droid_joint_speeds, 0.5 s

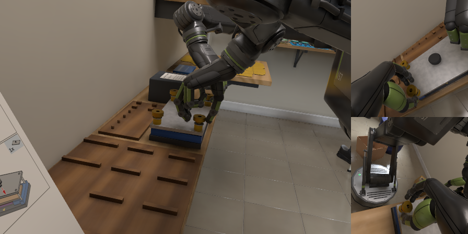R joints 86 44 -84 97 125 -90 -85, 387 -145 76, -1 1 -100, -75 66 1, 33, tips 15 23 124, 24 70 126, 6 71 125, -10 41 66, -22 39 60. L joints 108 24 -106 129 61 -84 110, 392 37 78, -1 -1 -100, -100 -1 1, 32, tips 15 -24 125, 24 -70 126, 6 -70 125, -10 -40 66, -21 -39 59. Torso joints 333. Base. Camera 330 717 327, 15 -92 -35, -98 -20 10

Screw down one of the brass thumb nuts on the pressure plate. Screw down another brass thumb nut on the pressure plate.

[0.03, -0.21, -0.04, -0.14, -0.02, -0.36, -0.49, 0.93, 0.000, 0.014, 0.000, 0.000, -0.017, 0.000, 0.000, -0.019, 0.002, 0.000, 0.000, 0.000, 0.000, 0.000, 0.000, -0.05, -0.22, 0.07, -0.18, 0.25, -0.39, 0.58, 0.77, 0.000, -0.003, 0.000, 0.000, 0.020, 0.000, 0.000, 0.017, 0.002, 0.000, 0.000, 0.000, 0.000, 0.000, 0.000, 0.000, 0.000, 0.000, 0.000]
